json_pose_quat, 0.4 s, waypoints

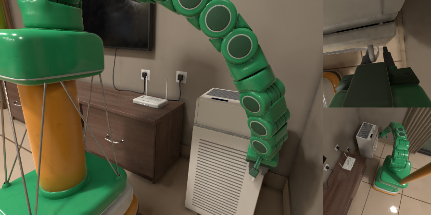R 384 -658 394, 50 2 -87, 2 -100 -2, 34. Camera -348 -628 855, 82 46 -34, 50 -86 4
{"arm": {"position": [0.384, -0.658, 0.394], "rotation": [0.010, -0.966, -0.007, -0.257], "gripper": 0.034}}

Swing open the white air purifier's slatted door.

{"arm": {"position": [0.383, -0.658, 0.393], "rotation": [0.010, -0.966, -0.005, -0.257], "gripper": 0.000}}
